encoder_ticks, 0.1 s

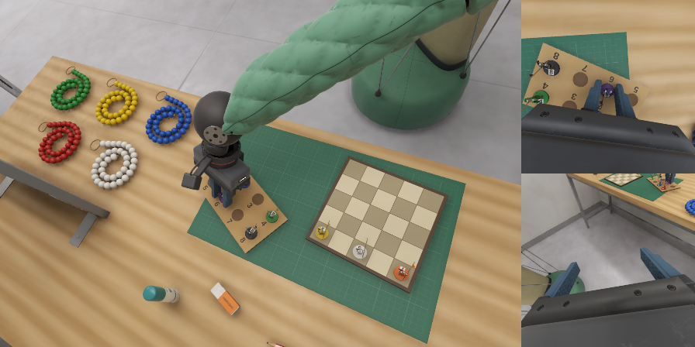R joints 42 27 -24 118 -83 88 -36, 654 -41 144, -12 85 -52, 98 19 9, 110. L joints -58 135 30 78 -78 46 53, 954 578 21, 35 18 -92, 46 -89 0, 24. Torso joints 521. Camera 847 858 607, 2 -45 -89, -92 34 -19
2525,2358,1775,3391,1102,3055,1633,110,1390,3586,2388,2937,1161,2575,2646,24,521

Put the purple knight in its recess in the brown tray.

2525,2358,1775,3391,1102,3055,1634,110,1404,3589,2364,2960,1112,2539,2697,39,521
